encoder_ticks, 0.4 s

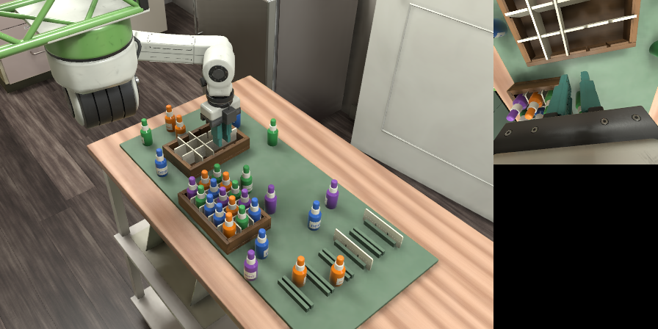R joints -80 76 102 116 -72 -86 50, 669 121 124, 0 0 -100, 100 4 0, 18. Torso joints 605. Base. Camera 63 -747 992, 46 58 -67, 78 -62 0
1139,2909,3209,3365,1233,1072,2614,18,605,0,0,2048

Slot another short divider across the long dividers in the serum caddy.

1351,2857,3175,3375,1263,1015,2408,18,605,0,0,2048
